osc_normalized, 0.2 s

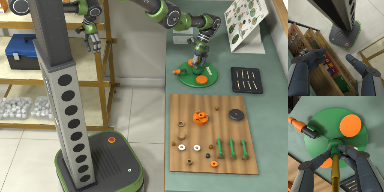R 575 -132 916, 0 0 -100, 92 40 0, 12, tips 0 -18 144, 12 12 146, -12 10 146. L 117 189 961, -9 -39 -92, -24 90 -36, 49, tips 0 34 146, 12 -32 146, -12 -33 147. Base. Camera -351 -1330 2118, 33 64 -69, 89 -46 -1

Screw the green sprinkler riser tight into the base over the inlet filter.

[-0.001, -0.003, -0.001, -0.002, 0.002, -0.025, 1.00, 0.000, -0.015, 0.006, 0.000, 0.009, 0.003, 0.000, 0.012, 0.005, 0.000, 0.000, 0.000, 0.000, 0.000, 0.000, 0.21, 0.000, 0.000, 0.000, 0.000, 0.000, 0.000, 0.000, 0.000, 0.000, 0.000, 0.000, 0.000]
